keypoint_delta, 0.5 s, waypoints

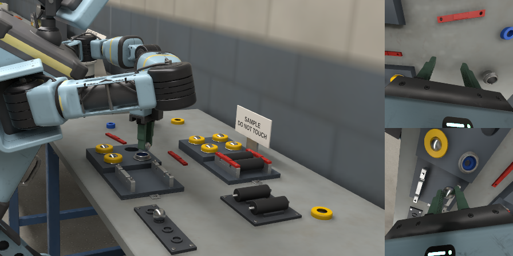R -107 461 1398, -1 100 -1, 41 2 91, 29. L -135 471 1762, 0 100 -1, -31 1 95, 61. Base. Camera 564, 2 28 96, 100 -6 0

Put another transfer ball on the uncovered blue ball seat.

R486526573512501528488499476 L491500638498499504498501504 B500501500
